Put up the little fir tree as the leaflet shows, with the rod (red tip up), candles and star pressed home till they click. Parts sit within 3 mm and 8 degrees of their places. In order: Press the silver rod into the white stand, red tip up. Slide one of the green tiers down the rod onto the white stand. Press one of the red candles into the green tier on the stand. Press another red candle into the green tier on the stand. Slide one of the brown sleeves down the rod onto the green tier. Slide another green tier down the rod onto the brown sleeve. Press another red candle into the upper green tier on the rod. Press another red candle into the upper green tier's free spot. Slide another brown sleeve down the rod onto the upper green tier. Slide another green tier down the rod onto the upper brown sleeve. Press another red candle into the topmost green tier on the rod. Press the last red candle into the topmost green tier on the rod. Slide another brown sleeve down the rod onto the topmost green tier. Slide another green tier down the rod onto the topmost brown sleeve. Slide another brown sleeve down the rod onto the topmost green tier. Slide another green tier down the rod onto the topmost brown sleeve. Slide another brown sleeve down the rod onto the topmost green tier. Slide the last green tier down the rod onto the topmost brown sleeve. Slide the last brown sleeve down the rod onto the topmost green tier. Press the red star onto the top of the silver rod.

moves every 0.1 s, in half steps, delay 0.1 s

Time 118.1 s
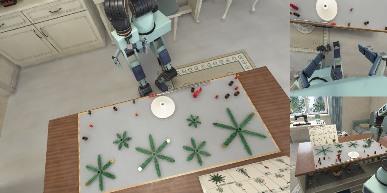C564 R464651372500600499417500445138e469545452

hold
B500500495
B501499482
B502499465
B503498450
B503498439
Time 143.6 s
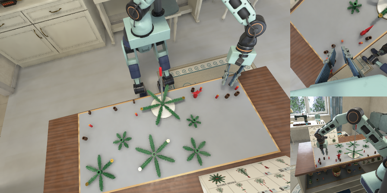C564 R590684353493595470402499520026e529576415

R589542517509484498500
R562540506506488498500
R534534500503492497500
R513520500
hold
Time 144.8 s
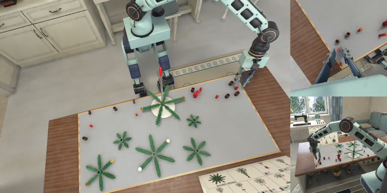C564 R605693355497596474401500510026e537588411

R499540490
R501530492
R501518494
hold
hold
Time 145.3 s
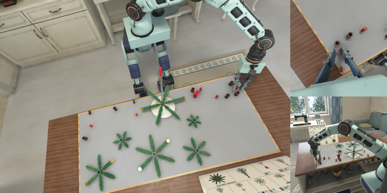C564 R605701353497597474401500511026e539593409

R498500501502500499474
hold
R500500500500500500500
hold
hold
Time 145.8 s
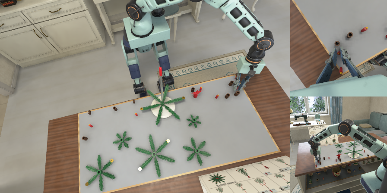C564 R605701353498597474401500511012e539593409

hold
hold
hold
R490478498500496500500
R478456495500492500500
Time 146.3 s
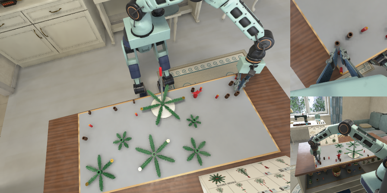C564 R604701353497597474401500510011e539593409

R453442490500484500500
R429442484501478502500
R414448481503478500500
R407454479503478500500
R404460478501480502500
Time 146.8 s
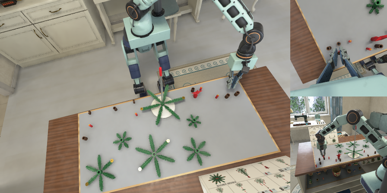C564 R588686349503596474400501493011e525576409

R404460478501482502500
R404462478501484502500
R404464478501488502500
R401470478501490502500
R401476478501490502500
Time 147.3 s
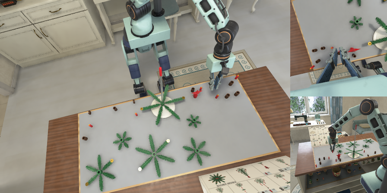C564 R562676343506596474403501478011e505562410

R400488479501488502500
R398500481501484502500
R402516482501482502500
R409528485501482502500
R439534489500484500500
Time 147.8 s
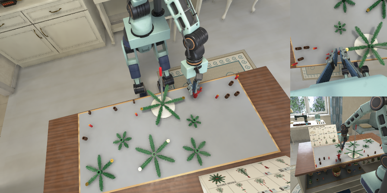C564 R535676337509597476407500464011e489556411

R468532493500490500500
R487522497
hold
hold
hold
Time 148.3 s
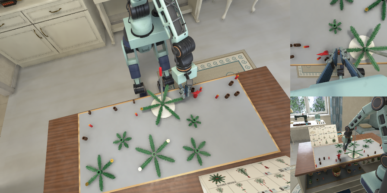C564 R528682336511597476409500458011e485557408

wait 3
R502508499
R502516499497498500500
R500518500
R500514500
R502518499499502506500
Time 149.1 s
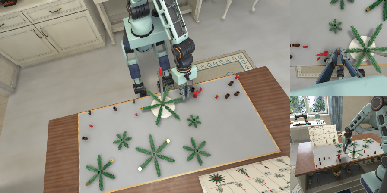C564 R528684336511596475410499457011e486557407

R504524499498500510500
R504526502498500510500e524512491
R501522502498500507500
R501516502
R500510500
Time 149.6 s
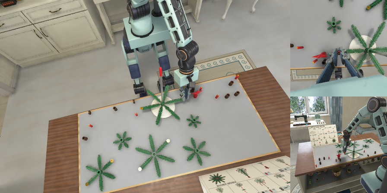C564 R529689336505596474410493458011e491560405

R500500500500500497500
R497488500502500493500
R496482498502500490500
R497480497502500490500
R497486497
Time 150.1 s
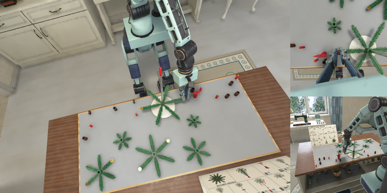C564 R529687335508596475409497458011e488559405

hold
R500500500
hold
hold
R500504500
R500508500500500500515
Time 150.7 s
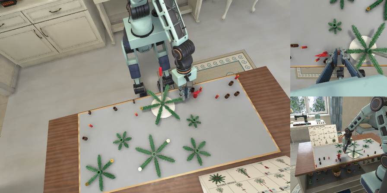C564 R528686335511596475409499458011e485558405

hold
hold
hold
R500498503
R492482515500498500500
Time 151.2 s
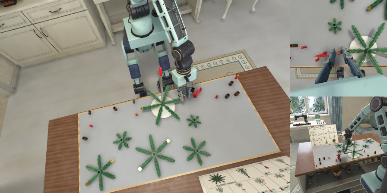C564 R528687335511596475409499458026e486559405

R482462531499496498500
R465444545497488497500
R450438549497480497500
R437448540495472497500
R431464526493466495500
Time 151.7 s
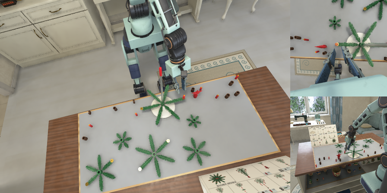C564 R521676344514596474413499450026e477551418

R428484510495464494500
R425496497495464494500
R422504487495464494500
R417506481494464492500
R413510474495464491500
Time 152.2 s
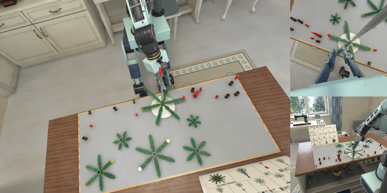C564 R501672346527593475434499425026e465548427

R411514468495464491500
R407520460495464491500
R408524455495464491500
R412530451497464490500
R417536450497464490500
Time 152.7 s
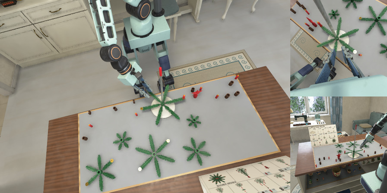C564 R477675336543589482462500407026e444557415

R420542447497464490500
R431544448498466491500
R441550451499466493500
R452552454499468493500
R473546468498476494500
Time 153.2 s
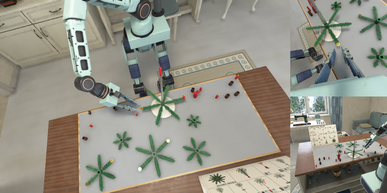C564 R457686322555584498495501400026e423580397

R493536482497484497500
R502520493
R500506497498498501500
hold
hold
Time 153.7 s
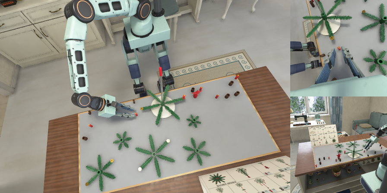C564 R453694317557582505509500400026e420593389

R502500499
hold
hold
hold
R513514500
R526528500
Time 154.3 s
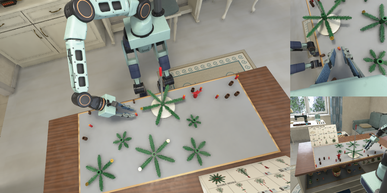C564 R454694317557582505509500400026e420592389

R530534501
R523528502
R511516501
hold
hold
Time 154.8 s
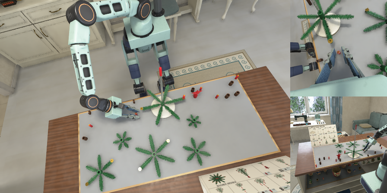C564 R459701317557582505509500400026e421595387

R498500501500500500474
hold
R500500500
hold
hold
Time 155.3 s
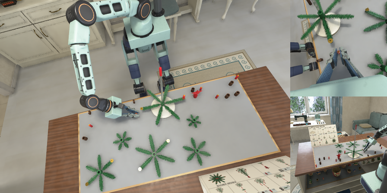C564 R459701317557582505509500400011e421595387

hold
hold
hold
R501478502500502500500
R503452503500506500500
R508428509500514500500
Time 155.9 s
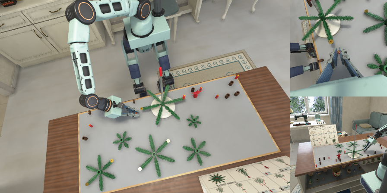C564 R459698318557582504508500400011e421594387

R516414513500524500500
R523416518500530500500
R528430521502532499500
R531458518502530499500
R526488512502528499500
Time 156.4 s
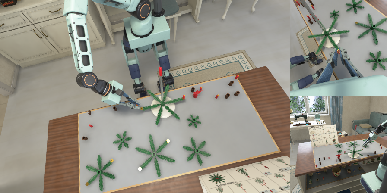C564 R465678322556582490483500401011e426574401

R516512507502520499500
R509522505500512500500
R504518502
hold
hold
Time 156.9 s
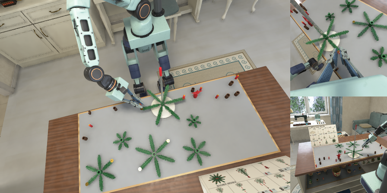C564 R468681324555582483471500404011e428570405

hold
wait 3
R502510496
R502520493
R501522494
R497518497
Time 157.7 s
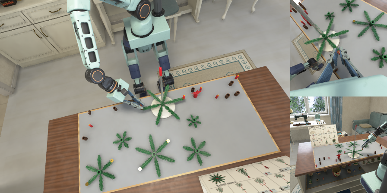C564 R469683323555582484471500404011e428571403

R496520498500500497500
R496526498502500493500
R496528498502500490500
R497526500502500490500
R498520501
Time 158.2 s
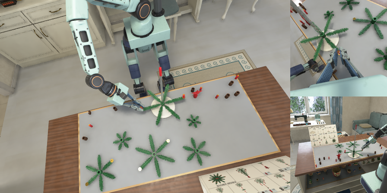C564 R468690322560578485471504404011e422579400

R500510500
R501496502499500506500
R503484500498500507500
R504478502498500510500
R506478501498500510500
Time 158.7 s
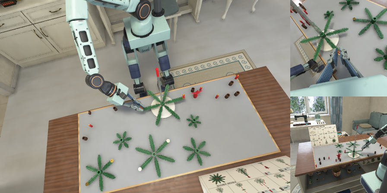C564 R468688322558580484471502404011e423577400

hold
R500496500
hold
hold
hold
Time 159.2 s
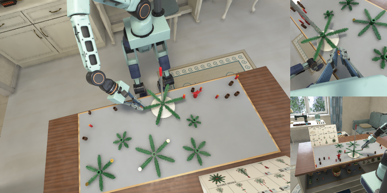C564 R468686322555582483471500404011e426574402

R500504500
R500508500500500500515
hold
hold
hold
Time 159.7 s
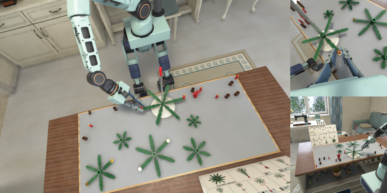C564 R468687322555582483471500404026e426574401

R496498501500500500508
R480488507
R459478513
R435478522
R416486528500502500500
